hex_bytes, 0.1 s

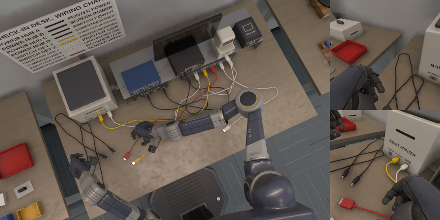R -116 1176 86, -26 89 -38, -82 1 57, 17, tips 15 24 124, 16 70 125, 6 44 74, -10 41 66, -21 39 60. L -333 1122 17, 10 88 46, 98 0 -22, 13, tips 17 -27 107, 17 -67 108, 7 -43 74, -10 -40 66, -22 -39 59. Base. Camera 1996, 0 98 19, 100 0 0

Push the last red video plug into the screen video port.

86383B86A81D8027CBD088008008008008008008008008008008008008008008007F97FA7FF800800800DC0800800800800800800800800800800800800800800800800800800
